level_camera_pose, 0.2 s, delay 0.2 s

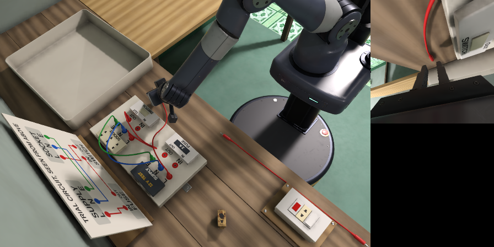R -141 802 610, -36 73 59, -85 0 -52, 23. Camera 853, -5 86 51, 100 6 0
R465700402464573559415500448023

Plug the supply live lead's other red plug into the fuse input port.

R461708409462570560415500447023
